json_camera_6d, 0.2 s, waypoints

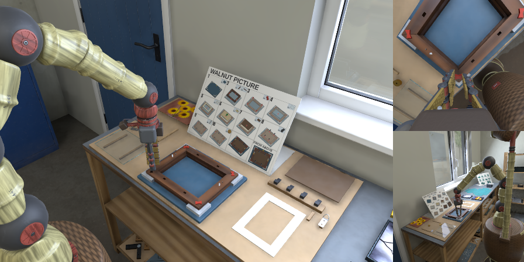R -156 114 1105, 1 81 58, 4 58 -81, 19. Camera 1597, -2 -81 -58
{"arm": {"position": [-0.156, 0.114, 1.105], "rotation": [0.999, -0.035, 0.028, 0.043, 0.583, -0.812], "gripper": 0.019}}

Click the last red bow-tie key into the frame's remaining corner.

{"arm": {"position": [-0.163, 0.117, 1.107], "rotation": [0.999, -0.032, 0.026, 0.040, 0.583, -0.812], "gripper": 0.009}}
